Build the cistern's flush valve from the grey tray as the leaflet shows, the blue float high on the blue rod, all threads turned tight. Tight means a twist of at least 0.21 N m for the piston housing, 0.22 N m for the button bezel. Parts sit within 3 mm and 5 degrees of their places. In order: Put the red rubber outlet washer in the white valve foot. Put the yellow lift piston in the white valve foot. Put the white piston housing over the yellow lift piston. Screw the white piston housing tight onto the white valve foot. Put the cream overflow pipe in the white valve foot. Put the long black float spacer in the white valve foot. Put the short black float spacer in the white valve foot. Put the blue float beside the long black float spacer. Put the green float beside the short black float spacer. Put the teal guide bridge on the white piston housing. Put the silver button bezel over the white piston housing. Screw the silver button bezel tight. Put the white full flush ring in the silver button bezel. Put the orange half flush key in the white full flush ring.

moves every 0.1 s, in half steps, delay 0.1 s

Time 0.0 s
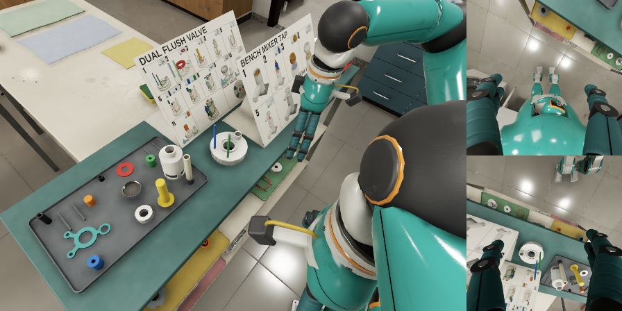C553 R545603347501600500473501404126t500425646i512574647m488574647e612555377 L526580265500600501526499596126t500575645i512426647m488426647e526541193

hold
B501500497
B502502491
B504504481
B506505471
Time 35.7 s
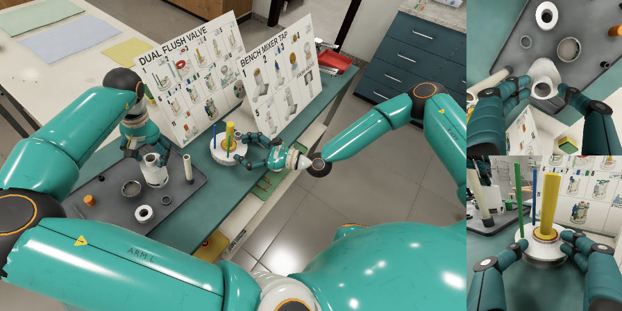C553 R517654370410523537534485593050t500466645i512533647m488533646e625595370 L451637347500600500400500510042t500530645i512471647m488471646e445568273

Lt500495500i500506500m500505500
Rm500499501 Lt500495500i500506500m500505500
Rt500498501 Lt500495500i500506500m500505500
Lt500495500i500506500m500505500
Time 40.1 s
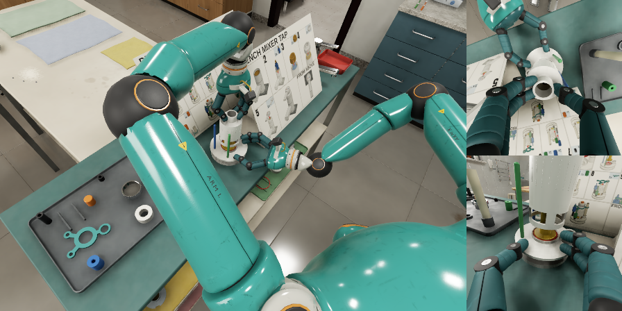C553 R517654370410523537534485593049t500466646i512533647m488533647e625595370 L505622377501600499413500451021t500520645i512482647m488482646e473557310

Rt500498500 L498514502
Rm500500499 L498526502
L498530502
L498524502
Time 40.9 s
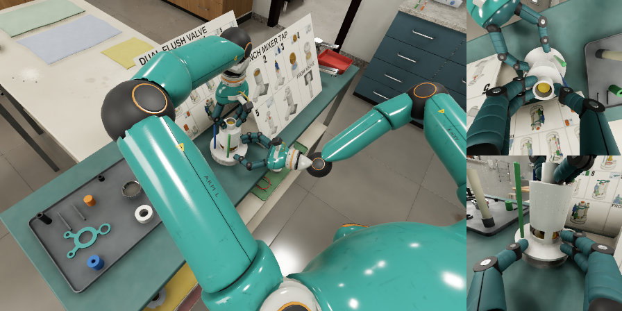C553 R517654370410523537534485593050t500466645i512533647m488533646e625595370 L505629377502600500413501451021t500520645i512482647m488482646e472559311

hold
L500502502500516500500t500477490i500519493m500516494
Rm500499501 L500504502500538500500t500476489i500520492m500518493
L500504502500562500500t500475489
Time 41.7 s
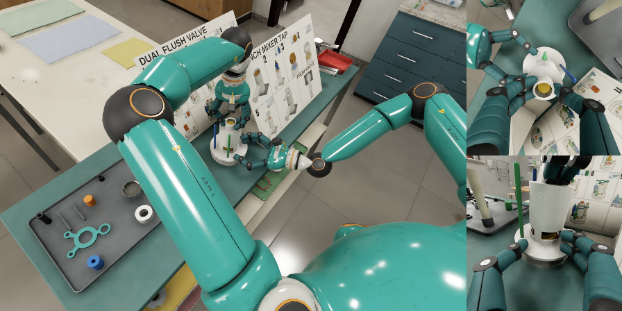C553 R517654370410523537535485593050t500466645i512533647m488533647e625595370 L505630377501600499404501526021t500520645i512482646m488482646e470564312

Rt500498501 L502504500498602500500
L502504500498602500500
L502504500500602500500e496510502
L500504500500602500500
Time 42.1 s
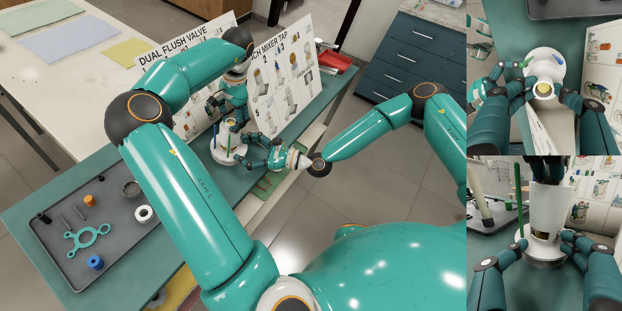C553 R517654370410523537534485593050t500466646i512533647m488533647e625595370 L505630377500600499447501585021t500520645i512482646m488482646e470566313

L500504498498602500500
L500504498498602500500
L500504498498602500500e496510502
L500504498498602500500
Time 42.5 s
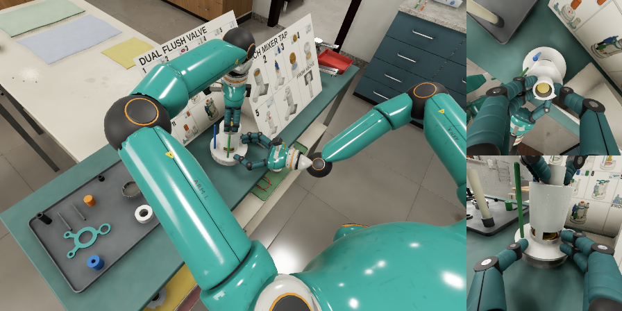C553 R517654370410523537534485593050t500466646i512533647m488533647e626595370 L505630377499600499519501598021t500520645i512482646m488482646e469569313

L500504498500602500500
L498504498500602500500
L498504498498602500500e494510499
L498504500498602500500
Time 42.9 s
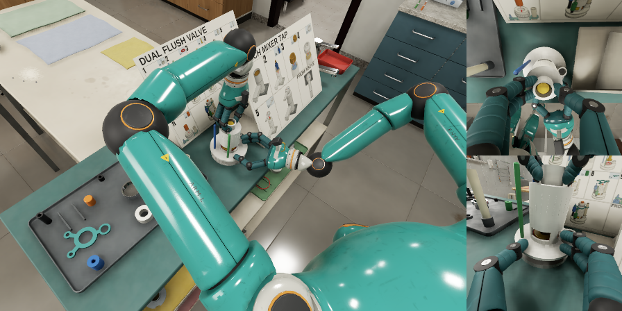C553 R517654370410523537534485593050t500466646i512533647m488533647e625595370 L505630377498600501580501559021t500520645i512482646m488482646e467571313

Rt500499500 L498504500498602500500
L498504500500602500500
Rm500500499 L498504500500602500500e494508499
L498504500500602500500
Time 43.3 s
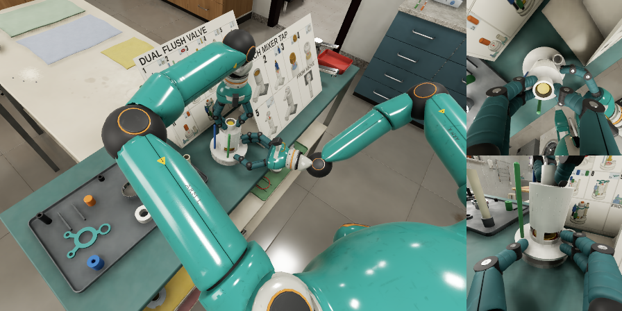C553 R517654370410523537534485593050t500466646i512533647m488533647e625595370 L505630377499600502599501488021t500520645i512482646m488482646e466573313

L498504500500600500500
Rt500498500 L498504502498600500500
Rm500499500 L498504502498602500500e498510502
L498504502500602500500
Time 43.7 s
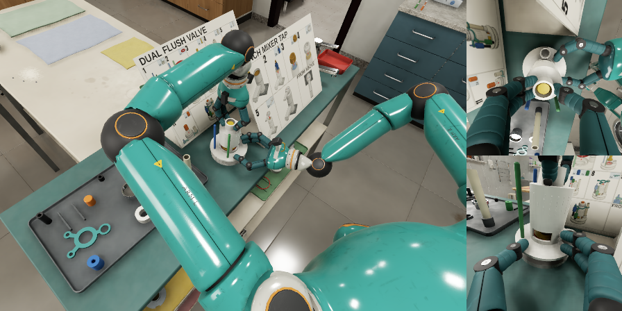C553 R517654370410523537534485593050t500466645i512533647m488533646e625595370 L505630377500600502565501424021t500520645i512482646m488482646e465576313

L498504502500600500500
L498504504500594500500
L498504504500584500500e500506502
Rm500499501 L500504504500564500500
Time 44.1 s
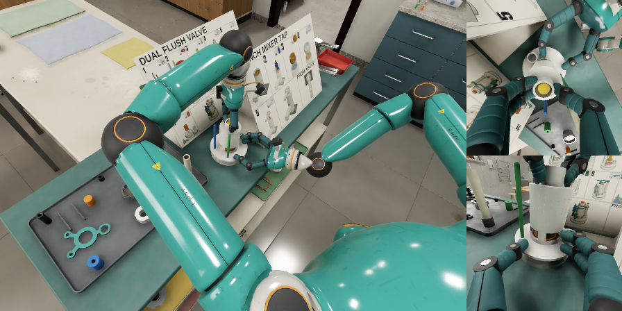C553 R517654370410523537534485593050t500466645i512533647m488533646e625595370 L505630377501600501502501400021t500520645i512482646m488482646e465578313

L500504504500542500500
L500504504500522500500
hold
Rm500499500
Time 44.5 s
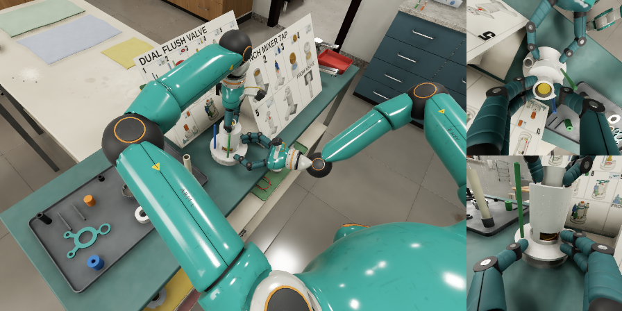C553 R517654370410523537534485593050t500466645i512533647m488533647e625595370 L505630377501600501482501402021t500520645i512482646m488482646e465578313

hold
Lt500481492i500516494m500514495
Lt500493498i500505499m500505499
Lt500501500i500499500m500499500
Lt500502500i500498500m500498500
L500504502t500502500i500497500m500497500
Lt500503500i500496500m500496500
Lt500507500i500492500m500493500
Lt500508500
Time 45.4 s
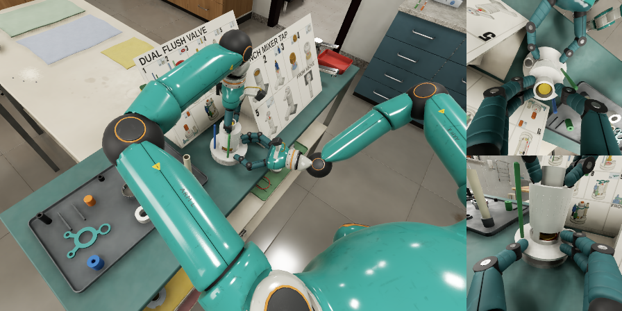C553 R517654370410523537534485593050t500466645i512533647m488533647e625595370 L505630377501600501482501402031t500525645i512477647m488477646e465578314

Lt500508500
Rt500498501 Lt500506501i500497500
L498502502500498500500t500502500i500497500m500499500
L498496502500488500500t500498500
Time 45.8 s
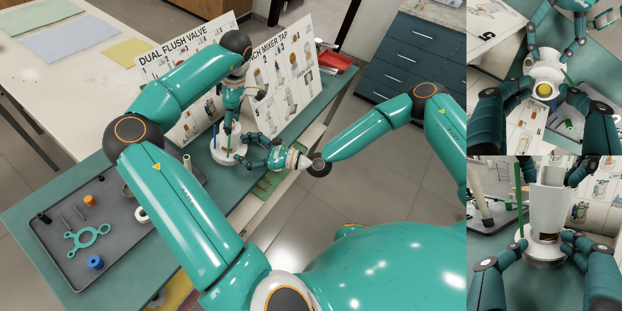C553 R517654370410523537534485593050t500466646i512533647m488533647e625595370 L505630377501600501482501402042t500532645i512473646m488473646e465578314

L500490502500476500500
L500486502498462500500i500499500
Rt500498500 L500488500498450500500i500501500
L500494500498436500500t500499500
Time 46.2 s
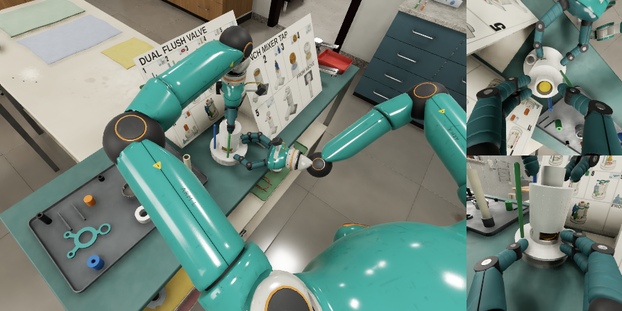C553 R517654370410523537534485593050t500466646i512533647m488533647e625595370 L505628377501600501509501400041t500530645i512471646m488473646e465577314

L498498502500422500500e502486498
L500500502500412500500
L500500500498406500500
L500498500498408500500
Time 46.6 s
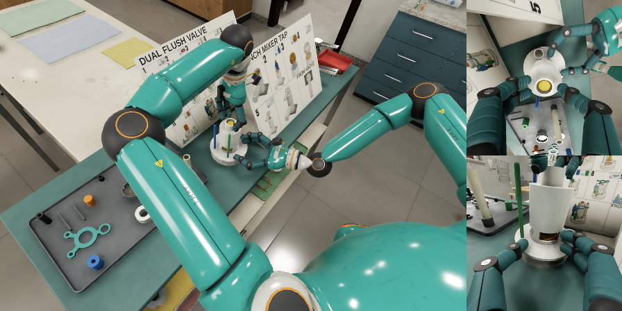C553 R517654370410523537534485593050t500466646i512533647m488533647e625595370 L505627377501600501566500425040t500529645i512472646m488473646e466574313

L498502502498416502500
L498506502500430502500e504490498
L500510502500444500500
L500512502500460500500
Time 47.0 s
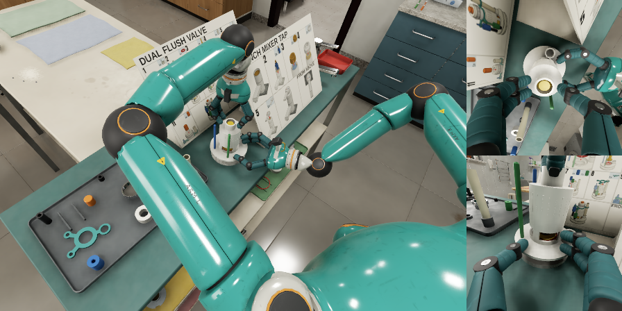C553 R517654370410523537534485593050t500466646i512533647m488533647e625595370 L505628377500600500595500469040t500529645i512472646m488473646e467573313

L498516500500472500500
L500510500500484500500
hold
hold
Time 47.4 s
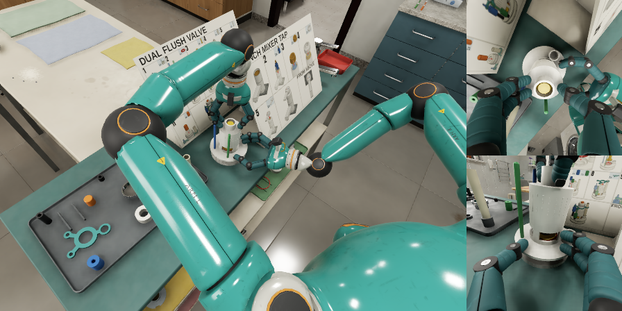C553 R517654370410523537534485593050t500466645i512533647m488533647e625595370 L505630377500600500598500482040t500529645i512472646m488473646e466573313

L498500502m500499501
Lt500496500i500504500m500503500
Rt500499500 Lm500504500
L500502504t500496500i500504500m500505500
Lt500496500i500504500m500504500
Lt500496500i500504500m500504500
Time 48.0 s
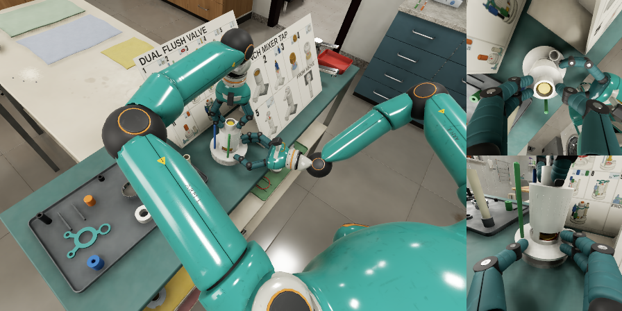C553 R517654370410523537534485593050t500466645i512533647m488533647e625595370 L505630377500600500598500482031t500525645i512476646m488477646e467573314

Lt500496500i500504500m500504500
Lt500501500i500504500m500504500
Li500504500m500504500
Li500504500m500499500
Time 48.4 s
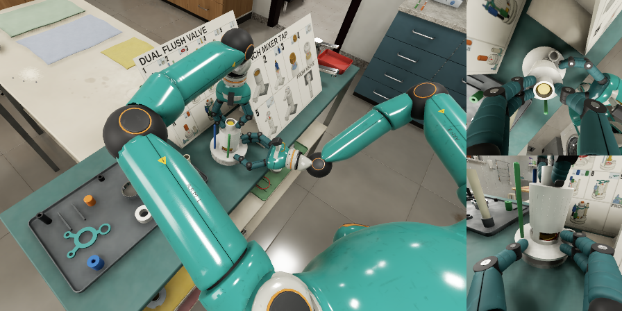C553 R517654370410523537534485593050t500466645i512533647m488533647e625595370 L505630377500600500598500482026t500525645i512481646m488481647e467573314

Li500505500m500499500
Lt500495499i500503499m500504499
Lt500485495i500510496m500512496
L500502500500504500500t500484495i500511496m500513496
L500504500500520500500t500483494i500513495m500513495
L500506502500538500500t500483493i500514494m500514495
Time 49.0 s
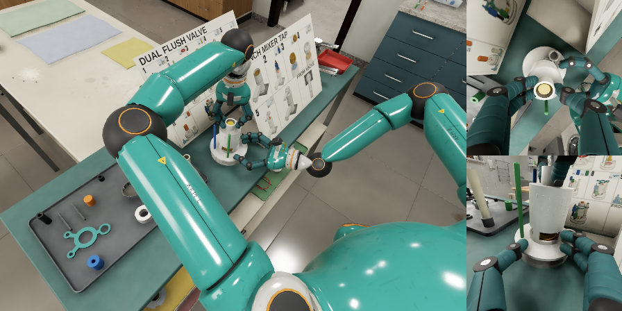C553 R517654370410523537534485593050t500466645i512533647m488533647e625595370 L505630377500600500597500476022t500522645i512483646m488482646e466574313

Rt500499501 L500506502500562500500t500483493
L498506500500578500500t500482493i500515495m500515495
L498506500498576500500t500479492i500517494m500517494e498504500
L498506500498568500500t500477490i500519493m500519493
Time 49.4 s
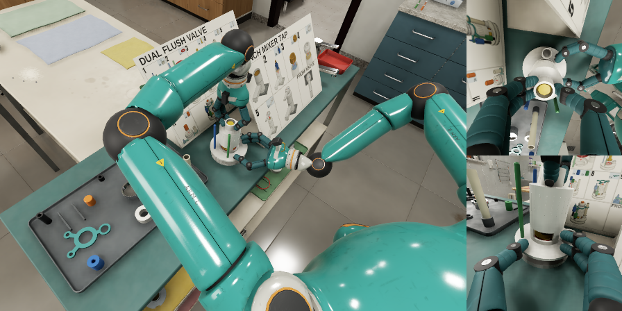C553 R517654370410523537534485593049t500466646i512533647m488533647e625595370 L505630377500600500574500432021t500522645i512483646m488483646e466575314

L498506500498560500500t500475489i500520492m500519492
Rt500498500 L498506500500556500500
L498506500500554500500
L498506500498552500500
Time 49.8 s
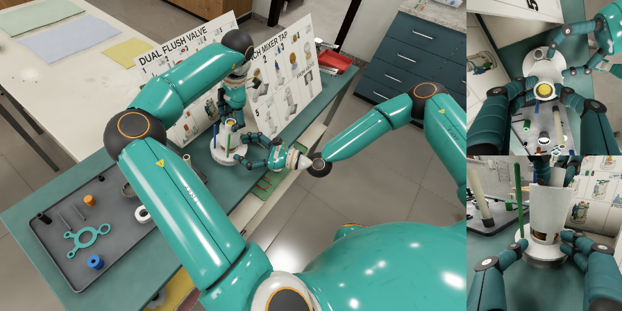C553 R517654370410523537534485593050t500466646i512533647m488533646e625595370 L505630377500600501541501409021t500521645i512483646m488483646e466576314

L498506500498546500500
Rm500501500 L498506500498538500500
L498506500500524500500
Rt500500499
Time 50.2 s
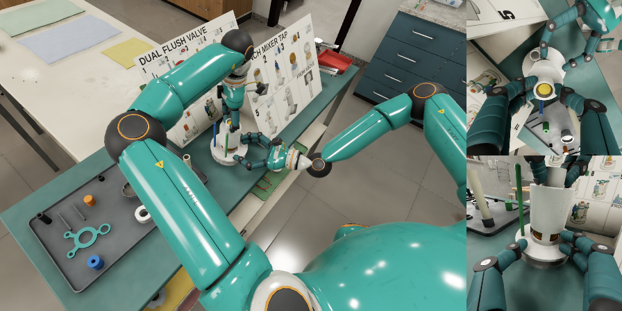C553 R516653370410523537535485593050t500464646i512533647m488531646e625595370 L505630377500600501517501401021t500521645i512483646m488483646e466577314

L496506500
Rt500501500m500502501 L496506500498504500500
Rt500501500m500503501
hold
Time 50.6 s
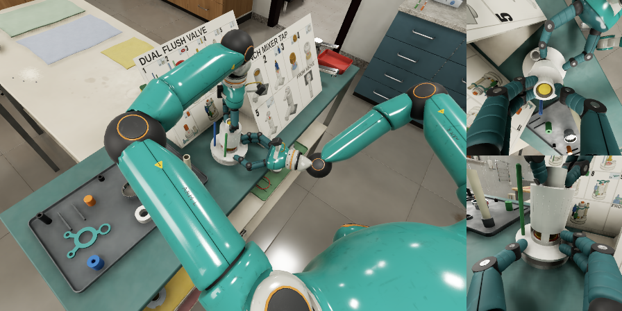C553 R516654370410523537534485593050t500465645i512533647m488532646e625595370 L505630377500600501515500401021t500522645i512482646m488483646e466577314

Rt500502500m500503501 Lt500481492i500516494m500514495
Lt500493498i500506499m500505499
Rm500504501 Lt500501500i500499500m500499500
Lt500502500i500498500m500498500
Lt500503500i500497500m500497500
Lt500504500i500497500m500496500
Lt500506500i500491500m500491500
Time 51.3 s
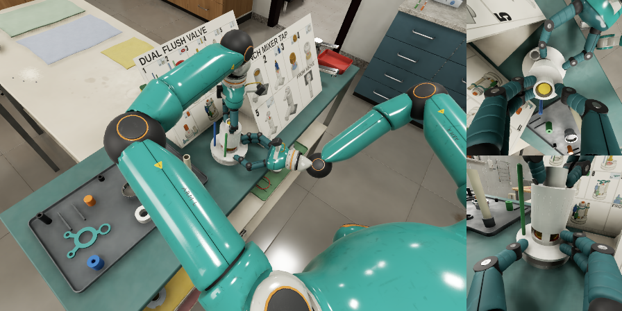C553 R516654370410523537534485593050t500466646i512533647m488533646e625595370 L505631377500600500514500401027t500524645i512480646m488480646e465578314

Rm500504501 Lt500507500i500490500m500490500
Lt500506501i500490501m500490501
Li500492501m500492501
L498502502t500499501
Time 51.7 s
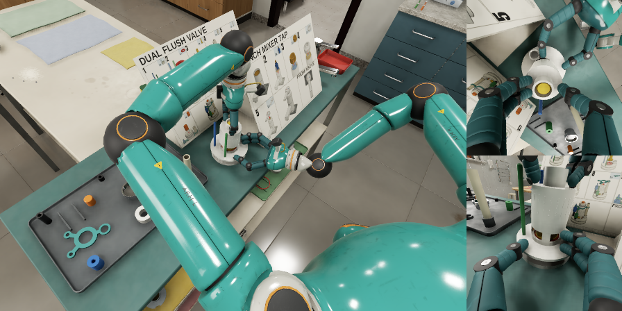C553 R516654370410523537534485593049t500466645i512533647m488533647e625595370 L505631377500600500514500401042t500532645i512472646m488472646e465578314

L498484504t500497500i500495501
L498462502m500497501
L491446491500494500500i500502500m500502500e499468490
L478444478500488500500i500504500m500504500
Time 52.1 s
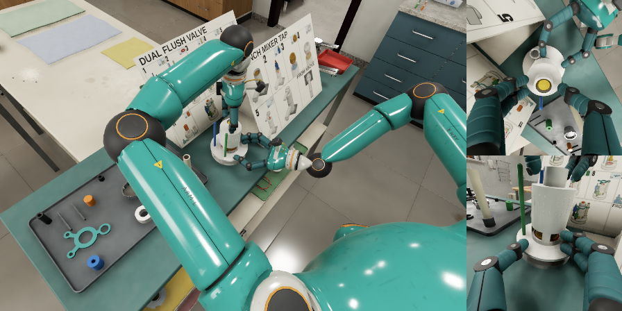C553 R516654370410523537534485593049t500466645i512533647m488533647e625595370 L505625376500600500514500401045t500529646i512467647m488467647e466574313

Rm500503501 L454454455500480500500i500504500
L434472433498472500500i500503500m500503500
L422488420498466500500
L418504415498464500500
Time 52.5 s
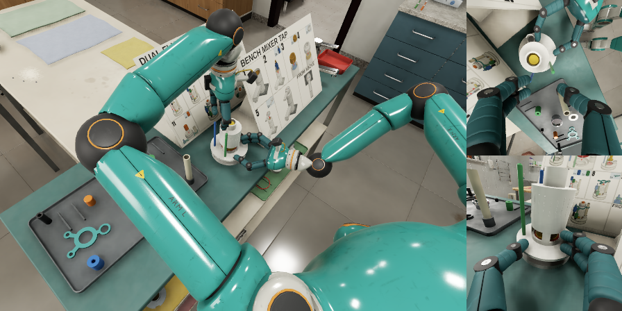C553 R516654370410523537534485593049t500466645i512533647m488533647e625595370 L494616365500600500531500405041t500529645i512471647m488471647e455571299

L422520420498468500500
Rm500502500 L433528429500472500500
L455532451500482500500
Rt500499500 L473530473498490500500
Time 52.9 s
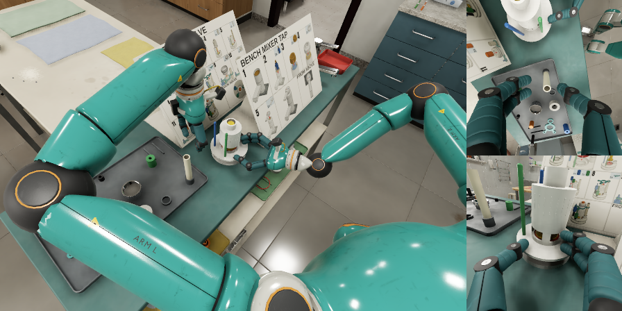C553 R516654370410523537534485593049t500467645i512533647m488534647e625595370 L479620348500600501552501414040t500529645i512472647m488472647e445573281

Rt500499500 L489520491
hold
hold
hold
Rm500501501 L498516504t500495500i500505500m500505500e500498498
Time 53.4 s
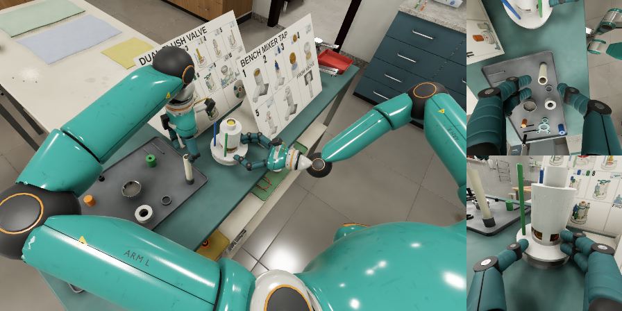C553 R516654370410523537534485593050t500466645i512533647m488533647e625595370 L477624345500600500554500416040t500529645i512472647m488472647e445574279

L498534504e500502500
Rt500499500 L500542502t500498500i500501500m500501500
Rm500501500 L500540502t500493499i500505499m500505499
L498534502t500499500i500501500m500501500
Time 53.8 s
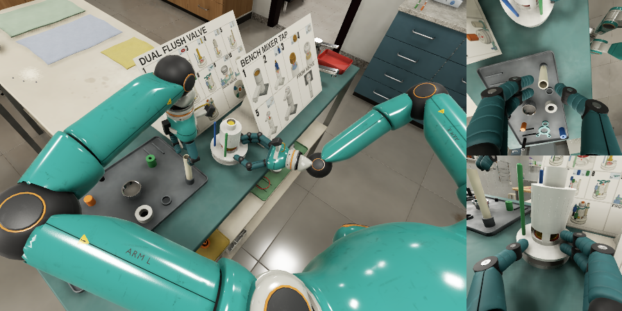C553 R516654370410523537534485593050t500466645i512533647m488533647e625595370 L477630346500600500554500416032t500525645i512475647m488475647e444575279

L500526502t500494499i500506499m500506499
L500514502t500501500i500500501m500500501
hold
Li500498500m500498500
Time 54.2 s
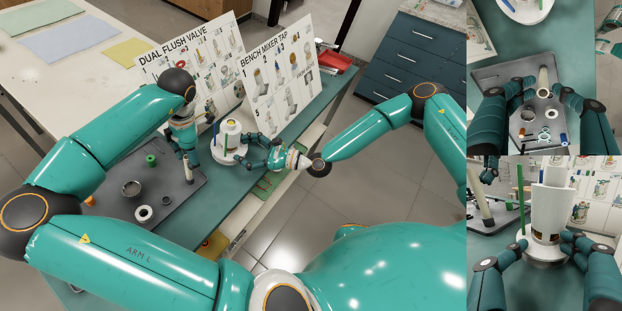C553 R516654370410523537534485593050t500466645i512533647m488533647e625595370 L476634346500600500554500416026t500522645i512479647m488479647e444576279

hold
Lt500497501i500505500m500505500
Lt500496500i500505500m500505500
Lt500496500i500505500m500505500
Lt500495500i500506500m500505500
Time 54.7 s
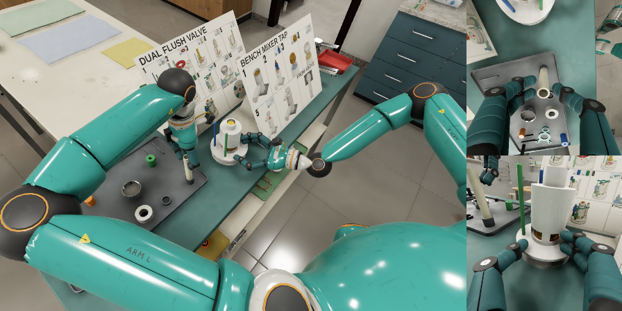C553 R516654370410523537534485593050t500466645i512533647m488533647e625595370 L476634346500600500554500416021t500520645i512481647m488481647e444576279

Rt500500501 Lt500495500i500505500m500505500
Lt500495500i500505500m500505500
Lt500495500i500506500m500505500
Lt500500501i500505500m500505500
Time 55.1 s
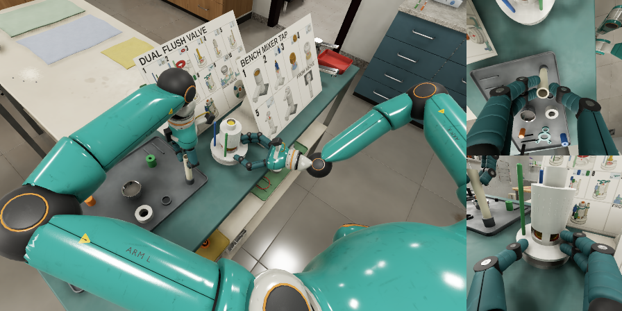C553 R516654370410523537534485593050t500466646i512533647m488533647e625595370 L476634346500600500554500416011t500515646i512487647m488486647e444576279

Lt500496499i500503499m500503499
Rt500499500 Lt500487494i500509496m500509496
Lt500478489i500514493m500515493
Lt500477488i500517492m500516492
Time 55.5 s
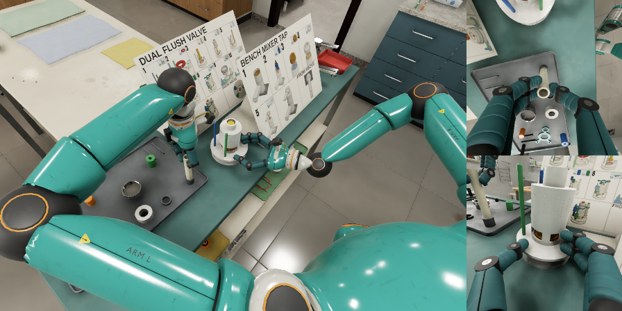C553 R516654370410523536534485593049t500466646i512533647m488533647e625595370 L476634346500600500554500416007t500513645i512489647m488489647e444576279

L500498500t500477488i500517492m500517492
L500482500
Rt500499500 L500460502
L500444502
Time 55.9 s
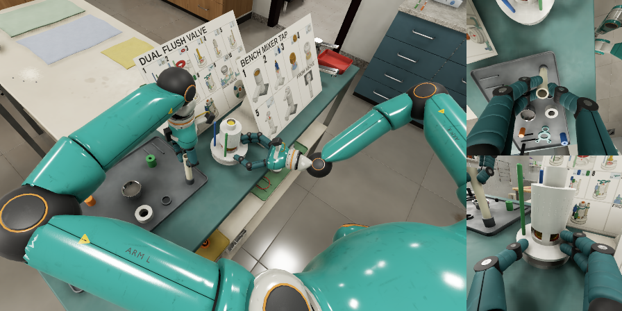C553 R516654370410523537534485593050t500466646i512533647m488533647e625595370 L476632346500600500554500416005t500512645i512490646m488489646e444575279

L502432504500498500500
L513420515500494500500
L527414529500488500500e526468539
Rt500499500 L546418547498484500500e540462560
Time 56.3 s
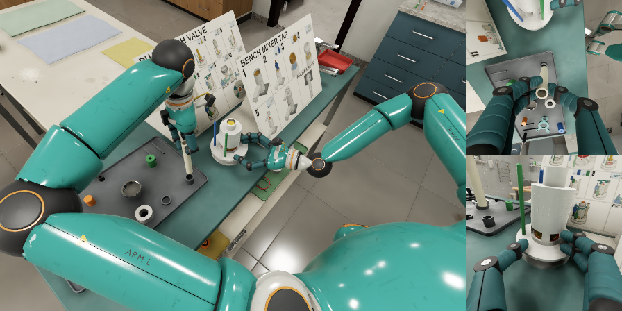C553 R516654370410523537534485593050t500466646i512533647m488533647e625595370 L478616348500600500556500417005t500512645i512490646m488489646e447570283

L562426563498480502500
L573440576500478502500
L578452580500476500500
L580462581502476500500
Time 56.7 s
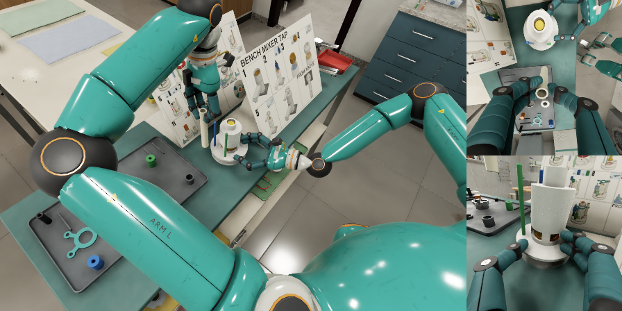C553 R516654370410523537534485593050t500466645i512533647m488533647e625595370 L492601361500600499568500427005t500512645i512490646m488489646e461563302

L582470581502476500500
L577482578502480500500e591482570
L567492569502486500500e585488557
L547506551502490500500e560496538
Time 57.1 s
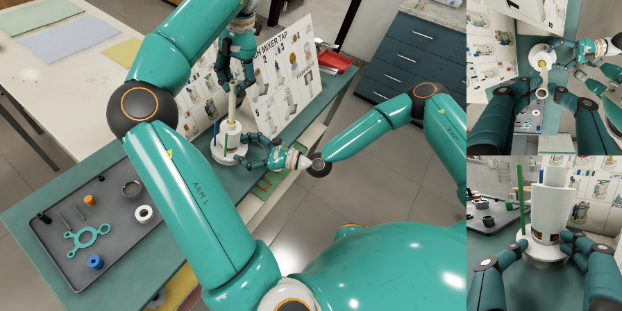C553 R516654370410523537534485593050t500466645i512533647m488533647e625595370 L509595378500600500579499439005t500512645i512490646m488489646e480560317

L529516531
L511512515500498500500
hold
L500502502
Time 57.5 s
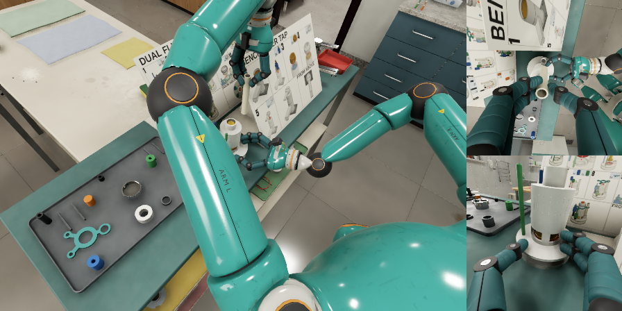C553 R516654370410523537534485593050t500466645i512533647m488533647e625595370 L514597384500600499581499442005t500512645i512490646m488489646e484560320

L500502500502500500500
hold
hold
L502516504502500502500
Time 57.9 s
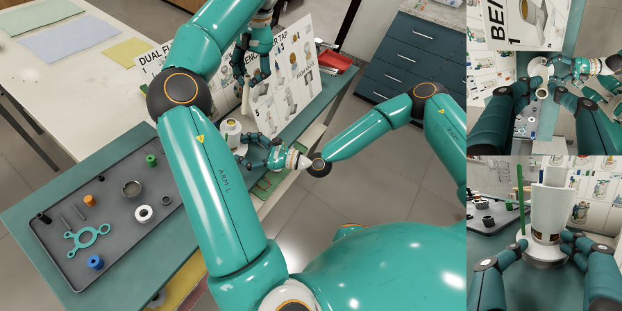C553 R516654370410523537534485593050t500466645i512533647m488533647e625595370 L514597384500600500581500442005t500512645i512490646m488489646e484560319

L503532506504500504500
L501550506502500504500
L500562504
L500572502
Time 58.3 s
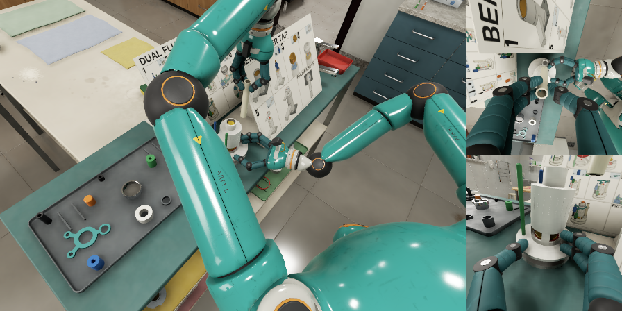C553 R516654370410523537534485593050t500466645i512533647m488533647e625595370 L515605385497600502581503442005t500512645i512490646m488489646e481564320

L500570502
L498556502
L498540500
L500520500
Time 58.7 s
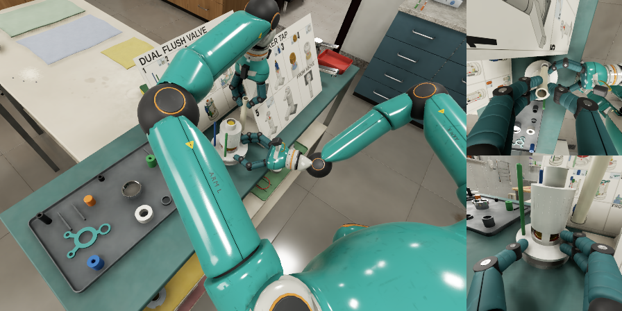C553 R516654370410523537534485593050t500466645i512533647m488533647e625595370 L515618385497600502581503442005t500512645i512490646m488489646e478570320

L500508502
hold
hold
L500512500
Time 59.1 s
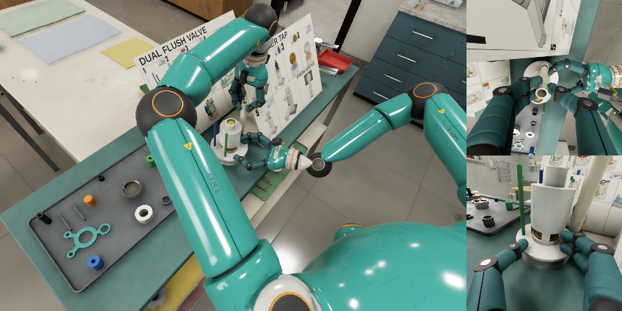C553 R516654370410523537534485593050t500466645i512533647m488533647e625595370 L515620385497600502581503442005t500512645i512490646m488489646e478570321

Rt500500501 L498524500
L498526502
L500520502
Rt500499500 L500520502
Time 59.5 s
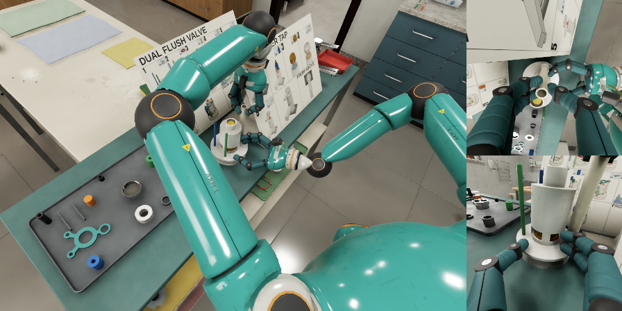C553 R516654370410523537534485593049t500466646i512533647m488533647e625595370 L515624384497600502581503442005t500512645i512490646m488489646e477572321

L498522502
L498520502
L500516502
hold
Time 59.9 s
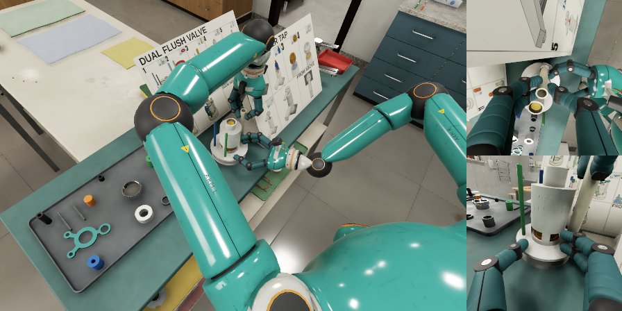C553 R516654370410523537534485593050t500466646i512533647m488533647e625595370 L515628384497600502581503442005t500512645i512490646m488489646e476574321

hold
L500504500500500500500t500484492i500513494m500514494
Lt500494498i500505499m500505499
Lt500501500i500499500m500499500
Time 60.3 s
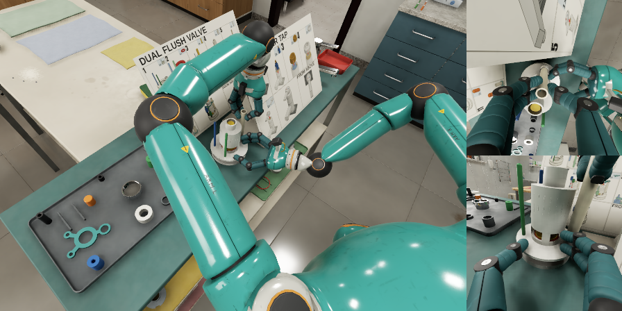C553 R516654370410523537534485593050t500466646i512533647m488533647e625595370 L515628384497600502581504442007t500513645i512489647m488488647e476574321

Rt500500499 Lt500502500i500498500m500498500
Lt500503500i500497500m500497500
Lt500504500i500496500m500496500
Lt500509500i500490500m500491500
Lt500507500
